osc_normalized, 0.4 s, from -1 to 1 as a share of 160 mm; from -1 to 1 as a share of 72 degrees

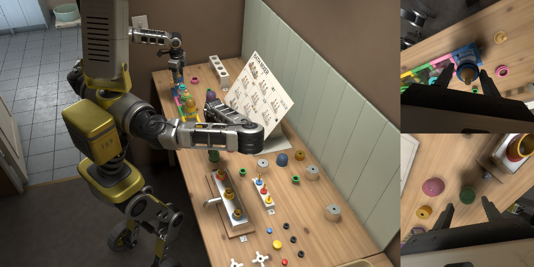R 315 -237 78, 0 0 -100, -96 -29 0, 64. L 532 191 122, 0 0 -100, 93 38 0, 59. Base. Camera -417 -860 1076, 52 50 -69, 67 -74 -3

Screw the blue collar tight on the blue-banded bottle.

[0.000, 0.000, 0.000, 0.000, 0.000, 0.000, -0.17, -0.001, -0.003, -0.001, 0.002, -0.001, 0.664, -0.08, 0.000, 0.000, 0.000]
